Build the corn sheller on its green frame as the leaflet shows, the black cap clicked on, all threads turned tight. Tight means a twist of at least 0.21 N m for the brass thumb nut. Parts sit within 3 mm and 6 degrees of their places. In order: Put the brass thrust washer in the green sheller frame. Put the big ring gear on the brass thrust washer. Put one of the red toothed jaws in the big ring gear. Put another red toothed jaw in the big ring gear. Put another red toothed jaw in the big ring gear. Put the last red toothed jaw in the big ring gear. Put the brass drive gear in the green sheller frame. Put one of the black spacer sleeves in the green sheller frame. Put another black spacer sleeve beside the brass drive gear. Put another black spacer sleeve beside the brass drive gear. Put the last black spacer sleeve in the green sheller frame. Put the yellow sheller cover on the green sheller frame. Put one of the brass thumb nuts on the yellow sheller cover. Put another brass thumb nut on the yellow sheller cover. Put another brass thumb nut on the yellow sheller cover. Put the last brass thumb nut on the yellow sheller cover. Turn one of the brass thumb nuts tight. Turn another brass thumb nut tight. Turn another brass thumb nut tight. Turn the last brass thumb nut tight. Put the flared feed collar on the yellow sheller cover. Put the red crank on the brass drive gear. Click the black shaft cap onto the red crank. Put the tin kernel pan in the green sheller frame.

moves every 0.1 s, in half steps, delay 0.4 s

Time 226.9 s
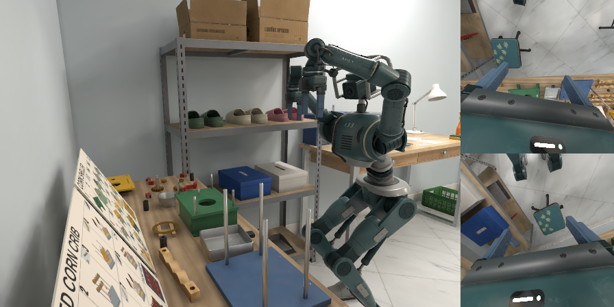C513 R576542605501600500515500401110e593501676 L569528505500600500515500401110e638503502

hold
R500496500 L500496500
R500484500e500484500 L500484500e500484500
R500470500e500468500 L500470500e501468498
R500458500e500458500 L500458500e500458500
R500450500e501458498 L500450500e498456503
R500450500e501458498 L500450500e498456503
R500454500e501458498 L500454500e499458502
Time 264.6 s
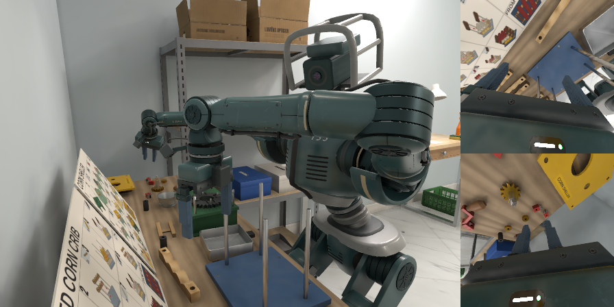C513 R407582574483587546403477507030e490534565 L488568383500600501557500582110e553513345

R470544566504496505500
R478532545502498504500
R486518524502498504500
R492508509501498503500
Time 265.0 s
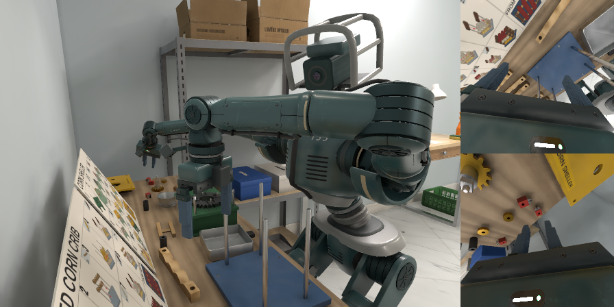C513 R400594593479586547403475502030e487539563 L488568383500600500557500582110e553513345

hold
hold
hold
hold
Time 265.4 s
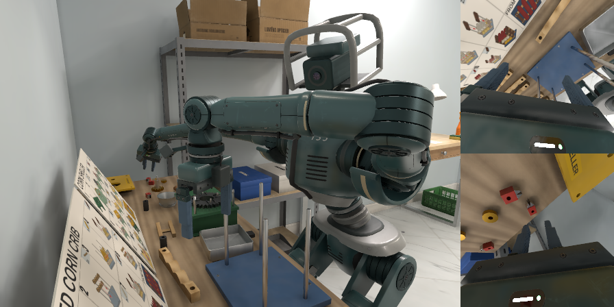C513 R397600602476584549404473500030e482543558 L488568383500600500557500582110e553513345

R496520500500498500500
R493540500500496500500
R493548500500496500500
R496544500
R498536499500498500500
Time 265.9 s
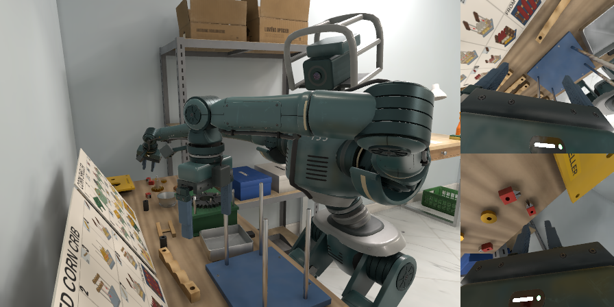C513 R396601602476584548404472500030e482543557 L488568383500600500557500582110e553513345

R500524500
R500512500
hold
hold
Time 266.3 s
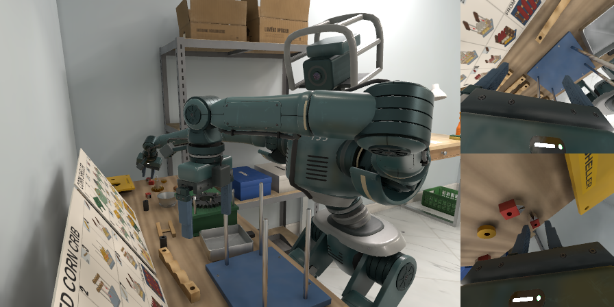C513 R395611602475584548404473497030e479548554 L488568383500600500557500582110e553513345

R500500500500500500470
hold
hold
hold
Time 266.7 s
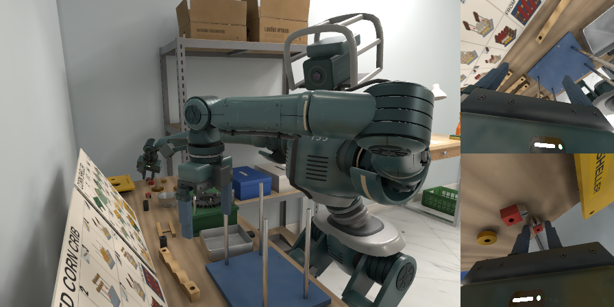C513 R395613602474584547404473497030e479550553 L488568383500600500557500582110e553513345

hold
hold
hold
hold
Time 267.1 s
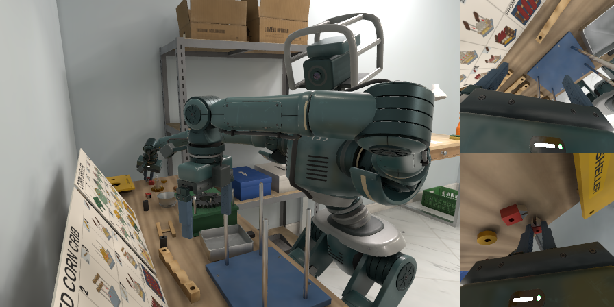C513 R395613602474584547404473497017e479550553 L488568383500600501557500582110e553513345

R500472496
R504446486
R515444463
R523458442
R526462425
R529462415
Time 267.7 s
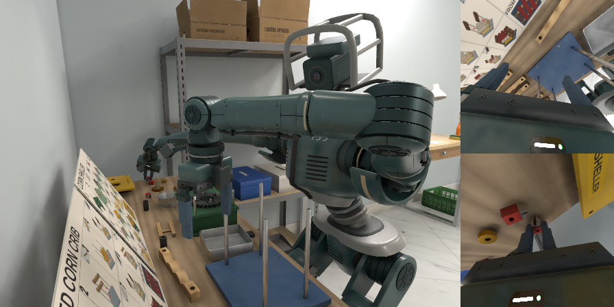C513 R395611602475584547404473497018e480548554 L487569383500600500557500582110e553513345

R531462409
R531462409
R531462409
R532462407e501482498
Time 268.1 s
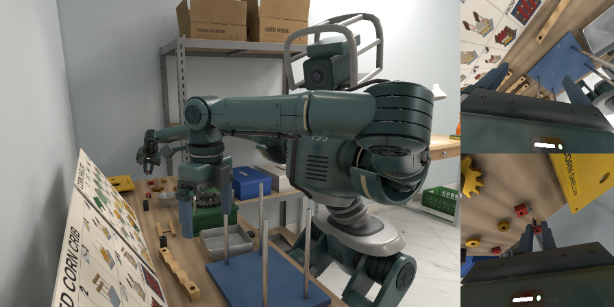C513 R399600590474584548404472497018e488541564 L488568383500600500557499582110e553513345

R533462406e495478492
R533462406e488484488
R532462407
R532464407
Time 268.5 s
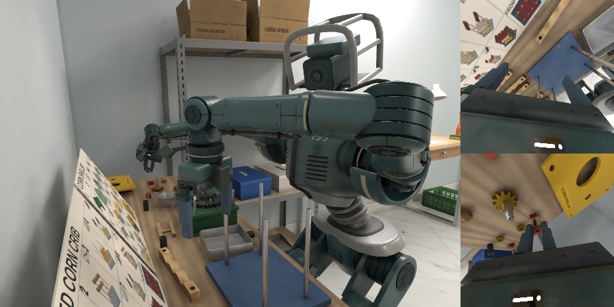C513 R406592570474584548404472497018e492540567 L488568383500600500557499582110e553513345

R529468415
R524472428
R515480451
R506492478
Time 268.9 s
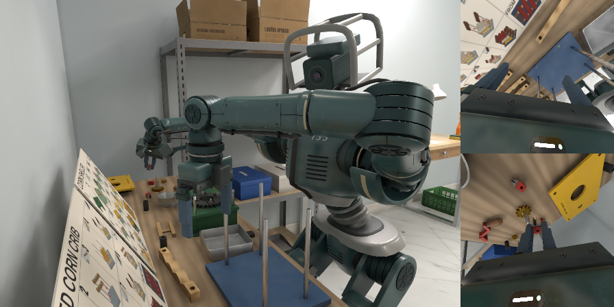C513 R413583550474584548404472497018e490536565 L487568383500600500557500582110e553513345

hold
hold
hold
B500500495
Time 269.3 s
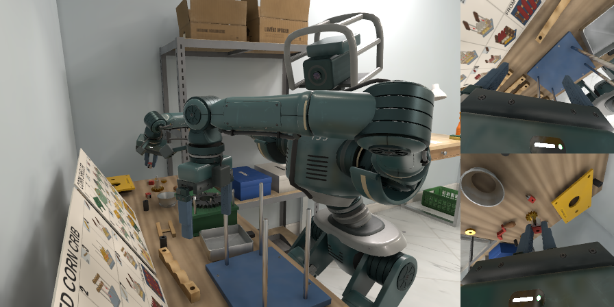C513 R418577535474584548404472497018e486533561 L488569383500600500557500582110e553513345

B500500482
B501500464
B502500449
B502500442
